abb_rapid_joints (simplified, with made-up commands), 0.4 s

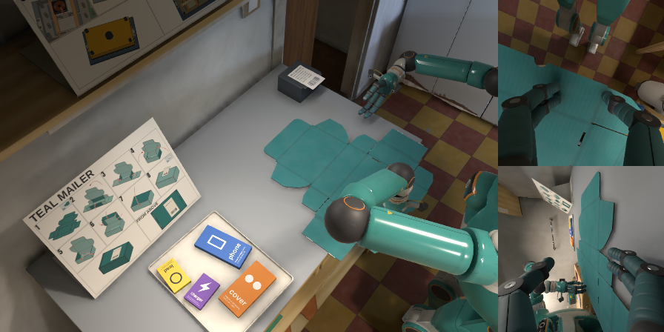R joints 66 54 -52 51 -25 75 -102, 594 -198 929, 8 97 -24, 3 -24 -97, 79, tips 0 -49 145, 12 48 146, -12 48 146. L joints 106 56 -101 131 -90 60 -158, 301 98 858, -13 -9 -99, -33 94 -4, 60, tips 0 39 145, 12 -38 147, -12 -38 147. Torso joints 456. Base. Camera 175 858 2008, 41 -45 -80, -75 -66 -1
T_ROB_R: MoveAbsJ [65.7,54.3,-51.9,51.3,-25.2,74.9,-101.9], v10, fine, tool0;
T_ROB_R: g_MoveTo 79.3;
T_ROB_R: Set_thumb [0.0,-48.8,145.4];
T_ROB_R: Set_index [11.5,47.6,146.4];
T_ROB_R: Set_middle [-11.5,47.6,146.4];
T_ROB_L: MoveAbsJ [105.8,56.3,-100.9,130.7,-89.7,59.7,-157.8], v10, fine, tool0;
T_ROB_L: g_MoveTo 60.5;
T_ROB_L: Set_thumb [0.0,39.4,145.5];
T_ROB_L: Set_index [11.5,-38.2,146.8];
T_ROB_L: Set_middle [-11.5,-38.1,146.7];
Set_torso [456.2];
Set_base [0.0,0.0,0.0];

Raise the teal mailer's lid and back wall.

T_ROB_R: MoveAbsJ [65.7,54.3,-52.0,51.4,-25.3,74.9,-101.9], v10, fine, tool0;
T_ROB_R: g_MoveTo 80.0;
T_ROB_R: Set_thumb [0.0,-49.3,145.4];
T_ROB_R: Set_index [11.5,48.2,146.4];
T_ROB_R: Set_middle [-11.5,48.2,146.4];
T_ROB_L: MoveAbsJ [103.7,55.2,-101.9,129.7,-92.6,58.7,-157.2], v50, fine, tool0;
T_ROB_L: g_MoveTo 61.0;
T_ROB_L: Set_thumb [0.0,40.2,145.5];
T_ROB_L: Set_index [11.5,-38.1,146.8];
T_ROB_L: Set_middle [-11.5,-38.1,146.8];
Set_base [0.2,0.0,0.0];
